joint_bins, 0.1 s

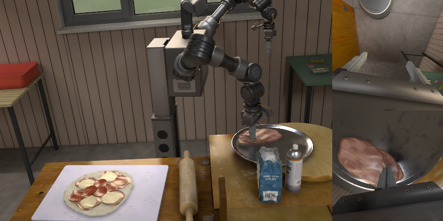R joints -24 125 3 120 -52 16 -23, 389 -503 163, 1 1 -100, -39 -92 -1, 2. L joints 139 36 -125 110 -75 35 157, 478 296 308, 0 0 -100, 0 100 0, 110. Torso joints 768. Base. Camera 378 -1934 978, -22 88 -43, 98 20 -9

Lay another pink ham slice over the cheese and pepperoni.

130 130 129 128 127 131 129 0 128 128 128 128 128 128 128 255 128 128 128 128
